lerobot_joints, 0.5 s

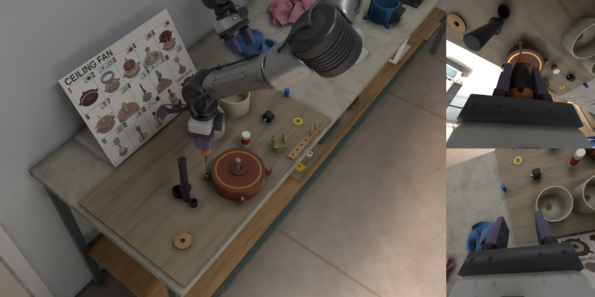R joints -16 -2 -21 104 34 -96 82, 210 4 179, -33 58 -75, 87 50 0, 50. L joints 62 55 -108 92 68 -51 -163, 435 360 204, 0 0 -100, -51 -86 0, 33. Torso joints 671. Base. Camera 615 1105 1105, -19 -60 -78, -96 30 0
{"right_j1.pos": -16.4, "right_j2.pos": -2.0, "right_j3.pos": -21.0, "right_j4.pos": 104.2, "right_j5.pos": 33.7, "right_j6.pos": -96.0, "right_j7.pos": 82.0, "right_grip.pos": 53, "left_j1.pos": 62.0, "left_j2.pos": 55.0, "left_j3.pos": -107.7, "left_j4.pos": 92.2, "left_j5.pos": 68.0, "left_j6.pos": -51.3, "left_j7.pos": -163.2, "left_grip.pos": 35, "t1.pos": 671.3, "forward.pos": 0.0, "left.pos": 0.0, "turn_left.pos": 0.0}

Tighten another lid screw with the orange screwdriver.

{"right_j1.pos": -16.4, "right_j2.pos": -2.1, "right_j3.pos": -21.0, "right_j4.pos": 104.2, "right_j5.pos": 33.6, "right_j6.pos": -96.0, "right_j7.pos": 82.0, "right_grip.pos": 53, "left_j1.pos": 60.8, "left_j2.pos": 55.5, "left_j3.pos": -105.7, "left_j4.pos": 92.9, "left_j5.pos": 66.5, "left_j6.pos": -52.6, "left_j7.pos": -149.7, "left_grip.pos": 0, "t1.pos": 671.2, "forward.pos": 0.0, "left.pos": 0.0, "turn_left.pos": 0.0}
